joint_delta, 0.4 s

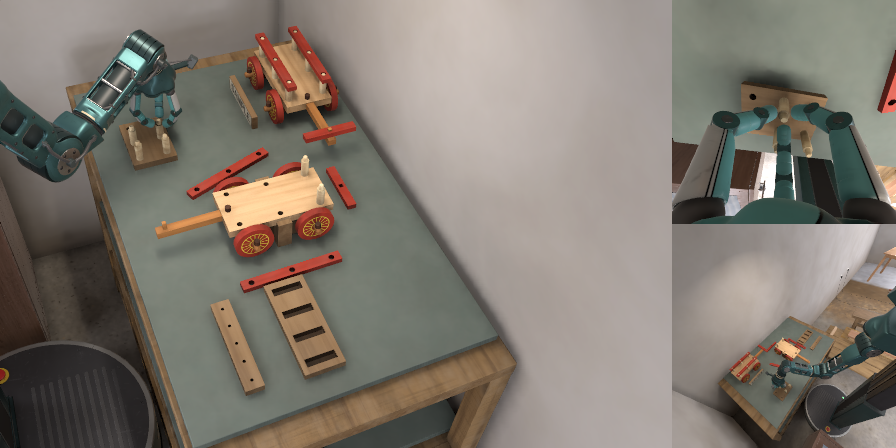R joints -37 19 92 23 -78 146, 424 307 890, 0 0 -100, -31 -95 0, 20, tips 0 -18 152, 16 9 152, -16 9 153. Torso joints 737. Base. Camera 235 -985 2040, 29 58 -76, 92 -37 7

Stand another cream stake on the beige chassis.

R501493471504534484480t500504500i495497500m506496500 B500500500
